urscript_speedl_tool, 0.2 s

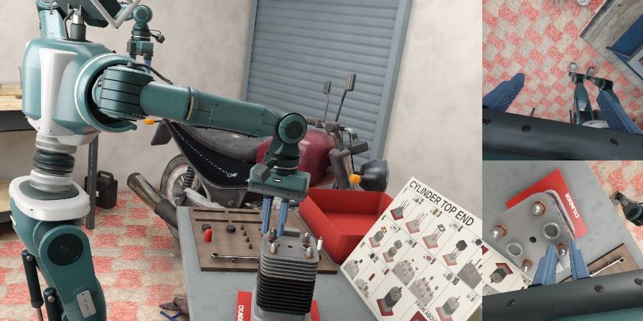R 109 387 956, 1 100 0, -96 1 29, 19. L -335 221 1822, 0 100 0, 57 0 -82, 110. Base. Camera 592, 3 26 97, 99 -12 0

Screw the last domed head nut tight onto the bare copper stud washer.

speedl(in_tool([-0.001, -0.008, 0.000, -0.01, 0.04, -1.94]), a=5) # right
rq_move(210) # right
speedl(in_tool([0.000, 0.000, 0.000, 0.00, 0.00, 0.00]), a=5) # left
rq_move(0) # left
set_base([0.000, 0.000, 0.00])
